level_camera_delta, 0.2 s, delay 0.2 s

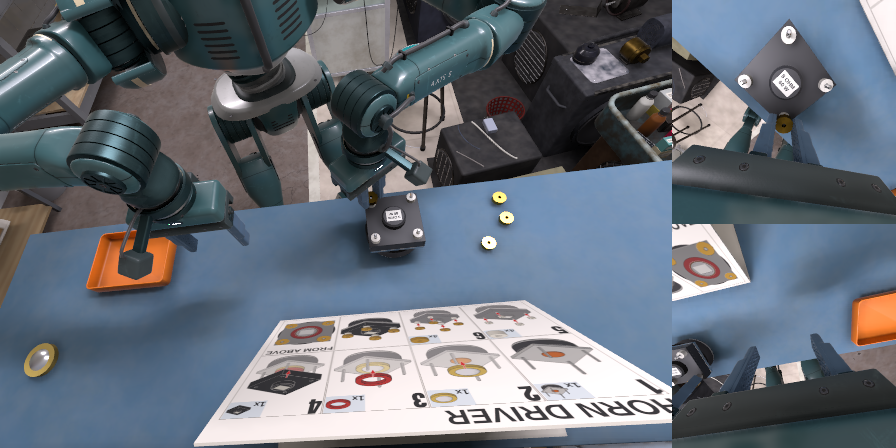R -236 423 197, -1 100 1, -100 -1 -8, 72. L -2 494 300, 1 100 -1, -79 0 -62, 22. Base. Camera 587, -12 89 45, 99 13 0

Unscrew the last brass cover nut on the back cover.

R500500500 L499500501499395501492 B500500500
